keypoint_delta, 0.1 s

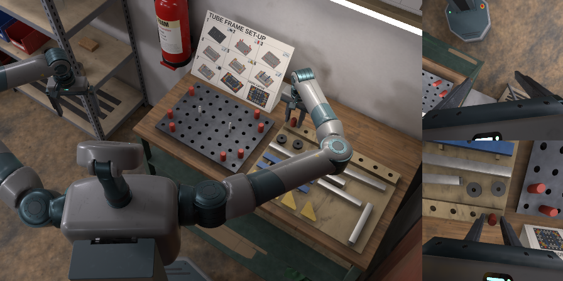R 305 1451 1082, 0 100 0, -82 0 57, 44. L -512 1272 1006, 0 100 0, -100 0 -2, 128. Base. Camera 1510, -2 82 56, 100 2 0

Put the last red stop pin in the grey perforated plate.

R500500500468501522532501477 L500500500500500500500500500 B500500500
